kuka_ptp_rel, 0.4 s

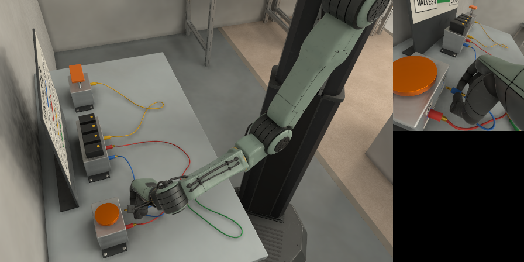R joints 40 17 70 -40 -82 116, 411 -461 36, 20 -26 -94, -83 -56 -2, 0, tips 23 41 129, 24 67 131, 8 54 75, -14 52 67. Torso joints 820. Base. Camera 889 -169 1013, -66 -14 -74, -27 96 5

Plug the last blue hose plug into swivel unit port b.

PTP_REL {A1 0.25, A2 2.05, A3 -2.97, A4 -0.08, A5 0.86, A6 0.40}
GRIP(0.0)
